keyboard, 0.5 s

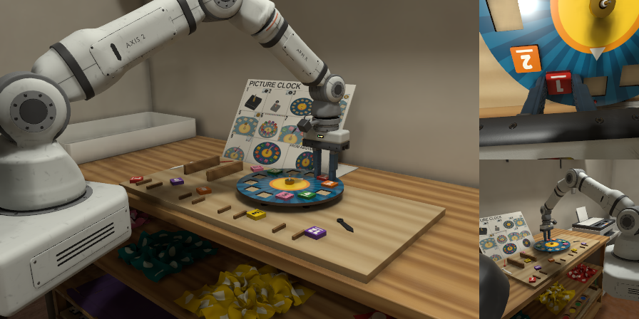R 212 344 1063, 0 100 0, -73 0 68, 33. Base. Camera 1201, -1 27 96, 100 3 0

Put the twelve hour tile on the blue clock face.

> a1 r18 s3 z9
